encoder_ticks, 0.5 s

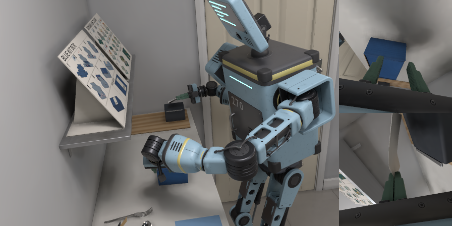R joints -33 2 67 125 107 -46 40, 184 -562 1030, 99 -14 -9, -5 26 -96, 0. L joints 85 23 -83 76 -72 74 -67, 483 28 1002, -22 -50 -84, 91 -40 1, 50. Torso joints 516. Base. Camera 736 1066 1759, -26 -86 -43, -94 34 -11
1672,2066,2814,3466,3266,1528,2501,0,3015,2312,1099,2910,1230,2884,1289,50,516,0,0,2048

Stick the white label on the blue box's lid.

1687,2058,2746,3508,3320,1403,2369,0,3051,2261,1070,3067,1145,2802,1546,0,516,0,0,2048
